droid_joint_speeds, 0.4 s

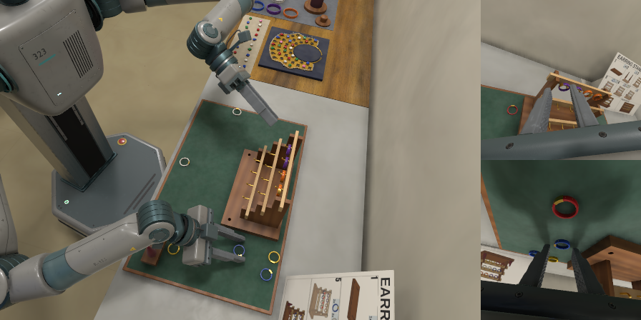R joints 61 41 -57 102 51 -65 27, 771 -180 37, 63 32 -71, -45 89 0, 42. L joints 95 39 -87 125 35 -78 124, 707 106 227, 87 -18 -45, 16 -77 62, 35. Torso joints 577. Base. Camera 826 -407 828, -19 50 -84, 89 45 7

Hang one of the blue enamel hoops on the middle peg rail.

[0.00, -0.01, -0.01, -0.01, -0.01, -0.01, -0.01, 0.98, 0.00, 0.00, 0.00, 0.00, 0.00, 0.00, 0.00, 0.72, 0.000, 0.000, 0.000, 0.000]
